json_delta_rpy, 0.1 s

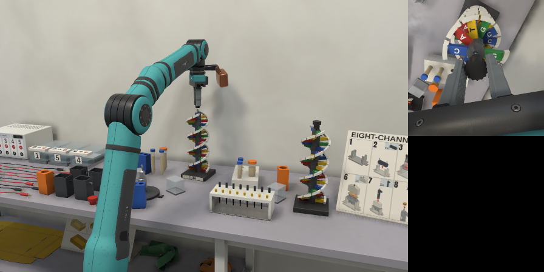R 762 165 334, 0 0 -100, 65 76 -1, 26. Base. Camera -494 -777 590, 78 57 -25, 58 -81 -1

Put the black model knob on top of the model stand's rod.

{"arm": {"position": {"x": -0.8, "y": 0.0, "z": -1.4}, "grip": 0.00}}
